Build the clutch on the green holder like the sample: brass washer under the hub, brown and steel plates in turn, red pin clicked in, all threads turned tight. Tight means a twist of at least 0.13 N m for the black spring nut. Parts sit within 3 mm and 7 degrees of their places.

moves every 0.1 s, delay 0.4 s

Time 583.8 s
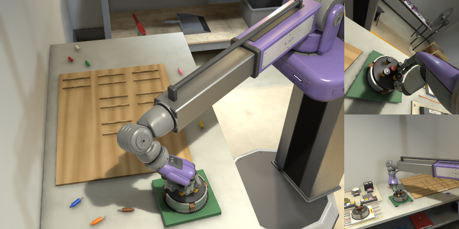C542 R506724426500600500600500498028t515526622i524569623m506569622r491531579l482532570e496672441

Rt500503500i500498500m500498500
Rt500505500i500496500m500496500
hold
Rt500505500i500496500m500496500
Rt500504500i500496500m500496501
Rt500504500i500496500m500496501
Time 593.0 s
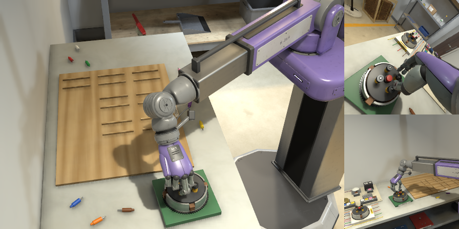C542 R507723427499600500541501409028t518526622i524569623m506569623r491531579l482532570e508670466

R500498499501476500500
R500498500501488500500
R500499501
hold
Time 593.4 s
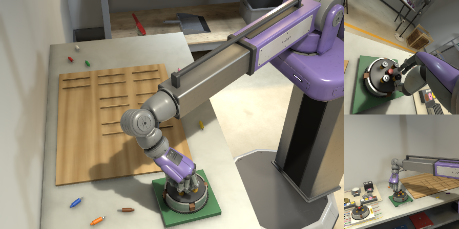C542 R506722427500600499595500470028t514526622i524569623m506569623r491531579l482532570e497670449

R500499501500500500500
hold
hold
hold
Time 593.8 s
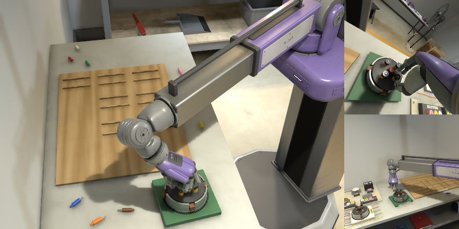C542 R506722426500600500600500492028t514526622i524569623m506569623r491531579l482532570e496670443

R501501501
R501503501
R501504501
R501504501
R501504501
R501503501
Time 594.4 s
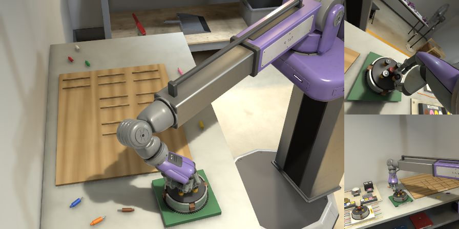C542 R506722426500600500600500492028t514526622i524569623m506569623r491531579l482532570e496670443

R500502501
R500500501
hold
hold
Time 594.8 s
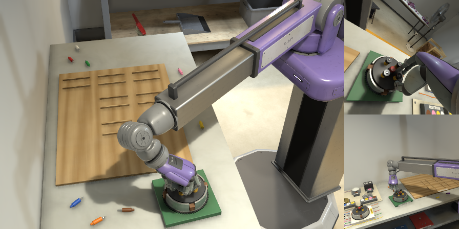C542 R506724426500600500600500492028t514526622i524569623m506569623r491531579l482532570e496672443

Rt501503500i500498500m500497500
Rt501504500i500496500m500495500
Rt500504500i500496500m500495500
Rt500504500i500496500m500495500
Rt500504500i500496500m500495500
Rt500504500i500496500m500495500
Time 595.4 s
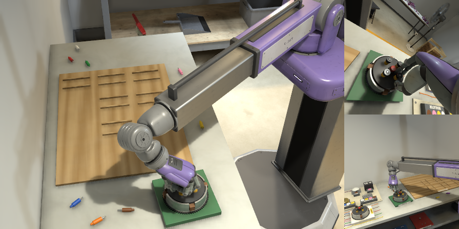C542 R506725426500600500600500492025t515528622i524568623m506568623r491531579l482532570e496673442

Rt500504500i500496499m500495500
Rt500499500i500496499m500495500
Ri500501500m500497500
Rt502517493i498493498m500493496r501500497l501500499
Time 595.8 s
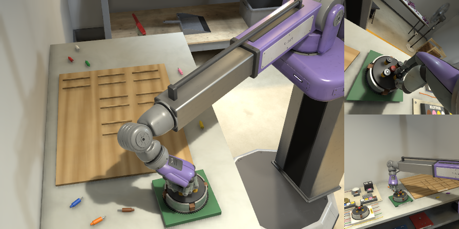C542 R506725426500600500600500492016t515532622i524564623m506562623r491531579l482532570e496673442

Rt504533484i497484496m499485491r501499496l501499496
Rt505534482i497482494m499483490l502499496
Rt504529485i498484495m499486492r500499496l502499496
Rt504530484i497482494r500499496l501499496
R502499501500501500500t504531482i496478492m500496498r500499496l501499496
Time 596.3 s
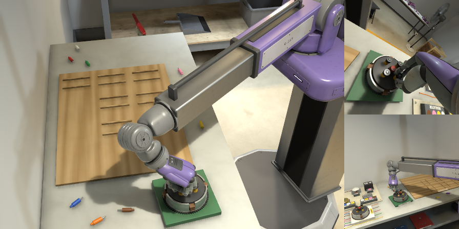C542 R506725426500600500600500492010t515534621i524561622m506557623r491531579l482532570e496673442

R502499502t505534478i494474490m500502502r500499496l501499496
R502499502500502500500t506537475i493473489m500501501r500499496l501500496
R502499502500504500500r500499496
R502499502500506500500t506539474i492470487m500497500r500499496l500500498
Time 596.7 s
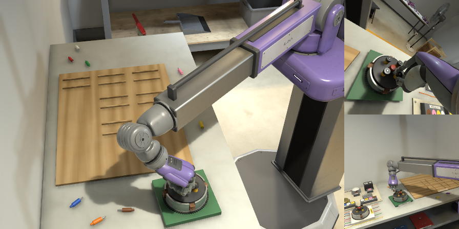C542 R506725426500600500600500491000t516538620i525562623m506545616r492530574l484531564e496673442

R502499502500507500500m500497501r500499496l500500498
R502499502500508500500
R502499502500509500500t507540473i492469486m500500501r500500497l500501499
R502499502499508500500
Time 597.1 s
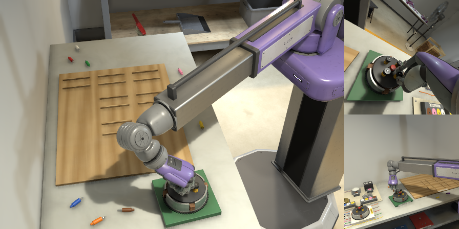C542 R506725426500600500599500488000t515539620i527561623m506545616r492529569l484530559e496673443

R502499502499506500500
R502500502500505500500i492468486m500501501r500501498
R502500502500504500500
R503500501500504500500t507539473i492467485m500502502r500501498
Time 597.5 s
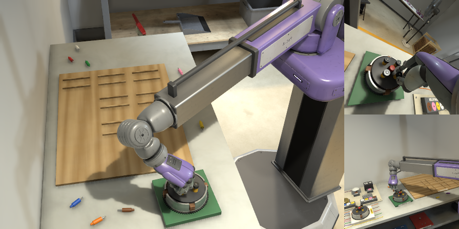C542 R506725426500600501598500478000t515539620i526562623m506544617r492528566l484531557e496673446

R503500501500504500500t508539473i492465483m500503503
R503500500500505500500
R503500500500509500500
R503500500499512500500i492465483m501504504
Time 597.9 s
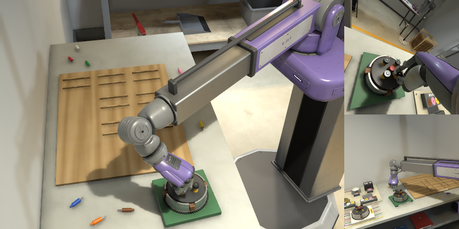C542 R505725426500600500596500471000t515541620i526562623m505543617r492528565l484531556e496673448

R503500500499515500500
R503500500500516500500
R503500500500517500500i491465482m501506503
R503500500500517500500
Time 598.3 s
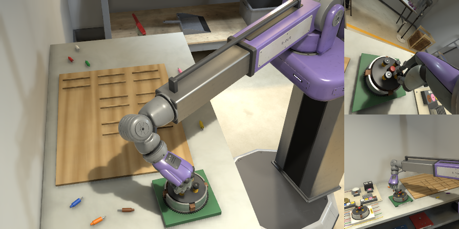C542 R505725427500600501593500464000t514542620i525561623m505542617r492529564l484531556e497673450

R503500500500517500500
R503500500500515500500t510538473i491468485
R503500499499511500500t508538474i492473489m499489492
R503500499499508500500
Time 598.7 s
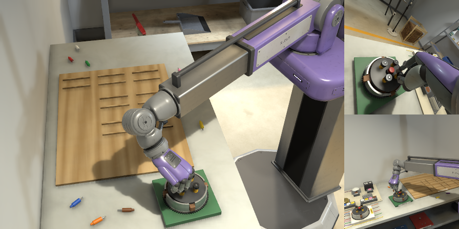C542 R505725427500600500584500446000t514543620i527561623m505542618r492529564l484531556e499672455

R503499499500507500500
R503499499500506500500
R503499498500506501500
R503499498499508500500
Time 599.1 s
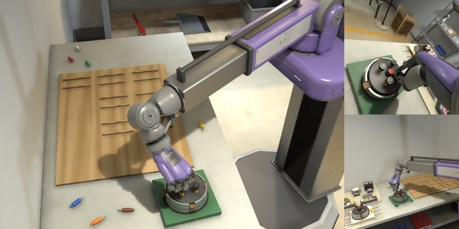C542 R505725427500600500572500431000t514543620i527561623m505542618r492529564l484531556e501672460

R502499498499512500500
R502499498499513500500
R502499498500511500500
R502499498500508500500
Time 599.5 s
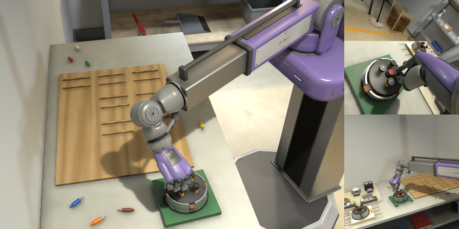C542 R505725427500600501566500425000t514543620i527561623m505541617r492529564l484531556e503672462

R502499497500507500500
R500499499500499500500t506538473i493477489m499490494
Rt507537474
hold
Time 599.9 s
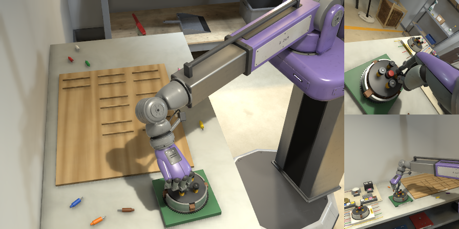C542 R506725428500600500555500417000t514543620i527560622m505541617r492529564l484531556e506672465

Rt507536474m499493496
Rt508537473
hold
Ri495484491m499492494r499500498
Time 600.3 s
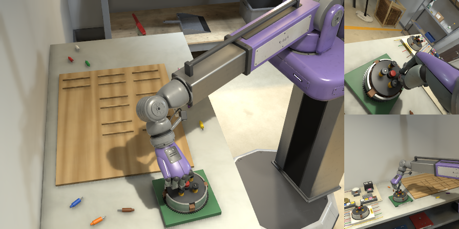C542 R505725429500600501554501416000t515548619i522547619m505535614r492529564l484531556e506673466

Rt507533477i496486493m498494496r499500497l500500499
Rt505527483i497490495m499498499r500499497l500500498
Rt503519489i499495497m499501501r500499497l500499498
Rt501511495i501499499m500505504r500499497l500499498
Rt499502499i503503501m500509506r500500497
Rt500516491i500496498m498502501r500501500l501501502
Rt502530478i496488493m495494495r499502502l501501505
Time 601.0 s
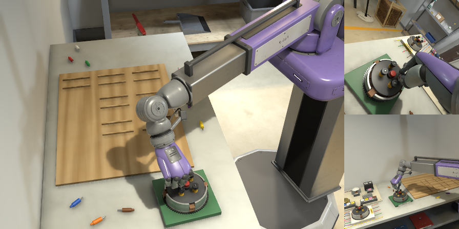C542 R506725429501600501554501416000t514547620i522549619m504535616r492528563l483531555e506672466

R501500498t504538470i495485492m495488491
R501499502i497486492m497491493
R498498504t508537472i500485492r500500499l500500501
R499497505i499484491m499495495
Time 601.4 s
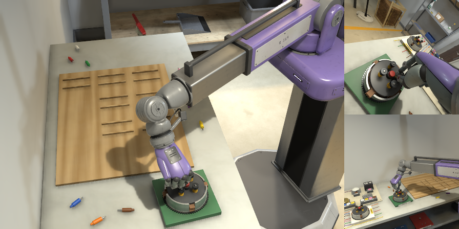C542 R505725428500600501554501416000t517546621i525549619m504537617r492528562l483531554e506672465

R500494503t508535474i498485492
R500490501i497485492
R500487501t508534474
R501490501t508532477i497486492m499494496
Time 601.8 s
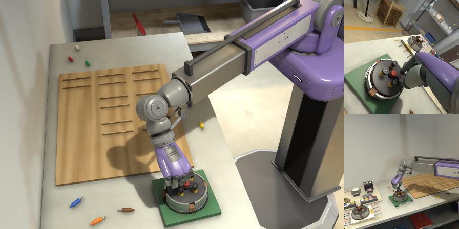C542 R505725430501600501554501416000t513549618i521547618m503533615r492529564l483531556e506672467

Rt505515493i499494498m501507503r500501500l501500502
Rt504511495i500497499m501508503
Rt501499501i502502501m500513505r500499497l501500498
Rt499490503i502504501m500514506r499500501l501500503
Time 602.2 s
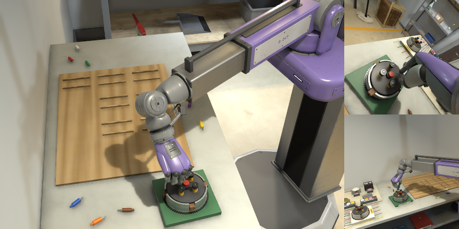C542 R505721430500600501554501416000t513551618i522547618m504534615r492529564l483531556e506670467

Rt499493502i501503501m499511506r499500505l500500507
Rt499493502i501502501m499510506r499501508l500500509
R500498500499498500500t499492503i501503501m498511506
R501495497499495500500t499485503i503508502m498516506r500501503l500501506
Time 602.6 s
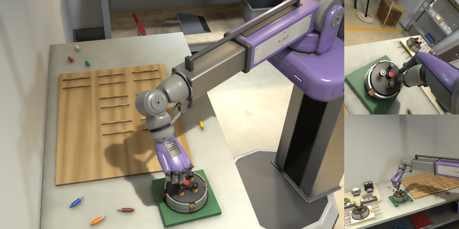C542 R505721430500600501554501416000t515552619i525550620m505540616r492529564l483531556e506669467

R501494494500487500500t499476503i503515503m498524506r500501503l500501506
R502495494500473500500t498473503i502519503m497525505r500501503l500501506
R501499494500460500500i500513502m499516502r500501503l500501503
R500501495499451500500t500493500i498506500m500507500r500500502l500501502
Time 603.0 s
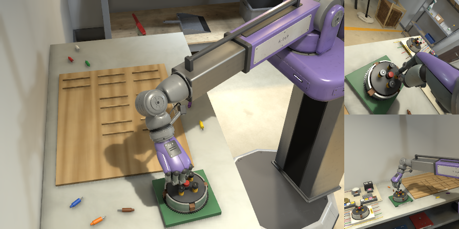C542 R505721430500600500555500417000t515551619i526551620m505542617r491530573l482531564e506669467

R500503495499451500500i497501500m501502500r500500501
R501504498500460499500m502501500
R501504500500473499500
R501503501500486500500m502500500
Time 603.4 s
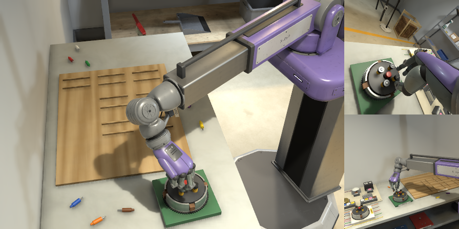C542 R506720427500600500583500444029t514526622i528570624m502568623r491531577l482532569e501668459

R500501502500494500500i499499499
Rt501501500m501500500
Rm501500500
Ri499500500
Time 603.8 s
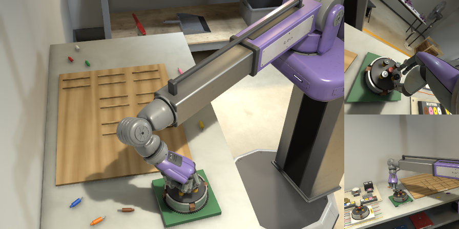C542 R506722426500600499599499490030t514525622i525570624m504570622r491531578l482532570e496670444

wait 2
R501501501
R501504501
R501506501
R500506501
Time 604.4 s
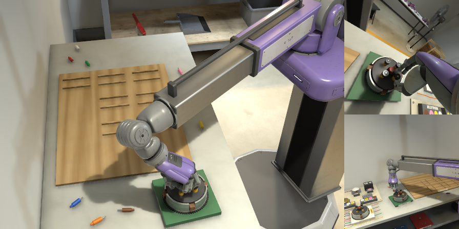C542 R506722426500600500600499492029t515526622i524570623m506570622r491531578l482532570e496670442

R500504501
hold
hold
hold
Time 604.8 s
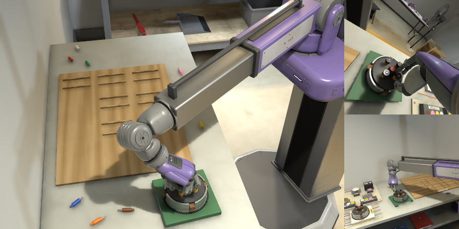C542 R506724426501600500600499492029t515526622i524569623m506570622r491531578l482532570e496672442

Rt500503500i500497500m500498500
Rt500504500i500495500m500496500
Ri500495500
Rt500504501i500495500m500496501
Rt500503500i500495499m500496500
Rt500504500i500495499m500496500
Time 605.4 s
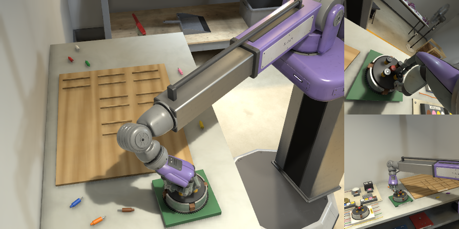C542 R506725426500600500600500492028t515526622i523569623m506569622r491531578l482532570e496673442

Rt500505500i500501500m500495500
Rm500495500
Rt500504500m500495500
Rt500501499m500499499
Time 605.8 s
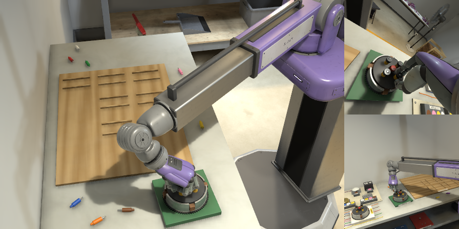C542 R506725426500600500600500492018t515531622i524563623m506564623r491531578l482532570e496673442

Rt501514495i499493499m500494497r500499498l501500499
Rt503521490i498489497m500490494r500499496l502499496
Rt503523489i498488497m499489495
R501498502500501500500t504525487i498486496m499489495r500499496l502499496
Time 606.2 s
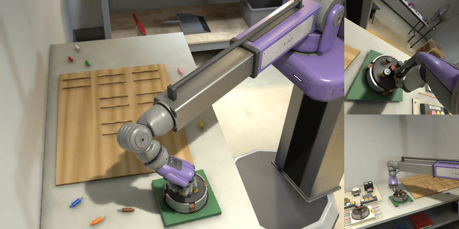C542 R506725426500600500600500492012t515535622i524564623m506559623r491531578l482532570e496673442

Rt505528485i497482494m499490495r500499496l501499496
R501499502500502500500t506531482i497478492m500491495r500499496l501499496
R501499502500502500500t507533479i496475491r500499496l501499496
R501499502500504500500t508536475i496473489m500494496r500499496l501500497
